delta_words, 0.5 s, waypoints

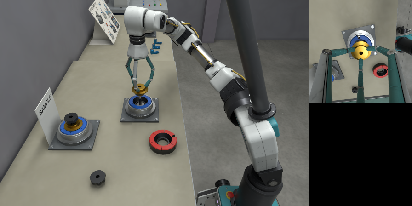R -65 556 831, 0 100 0, 75 0 -66, 41, tips 0 -26 198, 25 14 199, -22 14 199. Base. Camera 693, 0 62 79, 100 0 0

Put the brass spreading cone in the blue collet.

R left 1 down 12 near 2 tipaway 0 close 15t500526492i463478483m534482485 B500500500
